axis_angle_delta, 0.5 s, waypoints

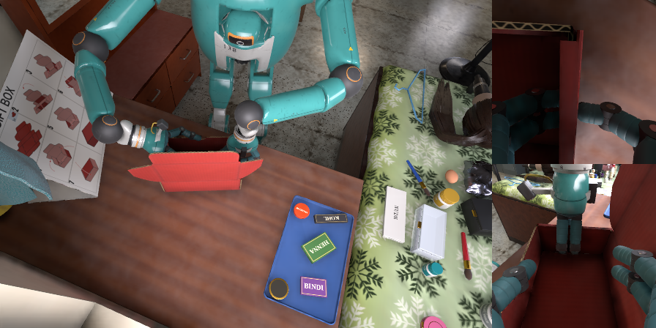R 526 -120 115, -7 90 -42, 99 13 10, 81, tips 0 -49 146, 12 49 146, -12 48 147. L 506 4 24, 1 -7 -100, -9 99 -7, 5, tips 0 10 127, 12 -12 131, -12 -12 131. Base. Camera 966 -8 796, -51 4 -86, -3 100 6

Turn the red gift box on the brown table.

right position: 1.0 -9.2 -1.5; rotation: -1.00 0.00 -0.01 9.4; gripper: 8.1; thumb: 0.0 0.0 0.0; index: 0.0 0.1 0.0; middle: 0.0 0.1 0.0
left position: -0.1 0.0 -0.1; rotation: -0.99 0.16 0.02 0.7; gripper: 0.0; thumb: 0.0 -0.4 -0.2; index: 0.0 0.5 -0.3; middle: 0.0 0.5 -0.3
base: 0.0 0.0 0.0
